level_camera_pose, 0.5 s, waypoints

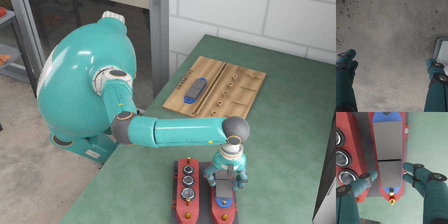R 166 872 633, 1 100 5, 100 0 -6, 47, tips 0 -36 145, 12 28 147, -12 28 147. L -261 1595 1588, 0 100 0, 10 0 -100, 126, tips 0 75 145, 12 -74 147, -12 -74 147. Base. Camera 1812, 0 68 73, 100 0 0
R542718408501600505600500494047t500500500i500500500m500500500 L435899647500600500510500400126t500500500i500500500m500500500 B500500500

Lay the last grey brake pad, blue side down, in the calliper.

R541712414501600505600500493058t500498500i500509499m500509500
